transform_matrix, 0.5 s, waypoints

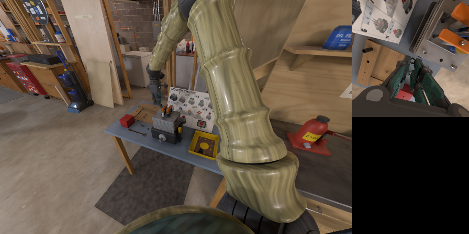R 829 -327 241, 2 -1 -100, -70 71 -1, 12. Base. Head -32 38. Camera 123 -47 683, 67 -42 -62, -53 -85 0
matrix: -0.711 -0.703 0.015 0.829 -0.703 0.711 -0.005 -0.327 -0.007 -0.015 -1.000 0.241; gripper: 0.012
base: 0.000 0.000 0.000
head: -0.560 0.663

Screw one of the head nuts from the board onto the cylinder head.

matrix: -0.689 -0.725 0.005 0.795 -0.725 0.689 -0.003 -0.326 -0.001 -0.006 -1.000 0.233; gripper: 0.000
head: -0.557 0.662
